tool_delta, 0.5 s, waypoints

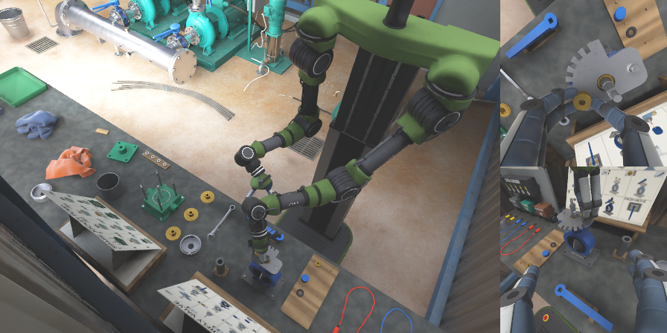R 84 1162 680, 0 57 -82, -100 1 0, 126, tips 0 -75 145, 12 74 147, -12 74 147. L 71 1180 504, 1 100 4, 30 3 -95, 15, tips 0 16 144, 12 -16 146, -12 -15 146. Base. Camera 2207, 3 79 62, 100 -3 0

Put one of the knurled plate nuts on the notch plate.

R500500500t500500500m500499500 L500499502499503588485t500481492i500517493m500517493 B500500500
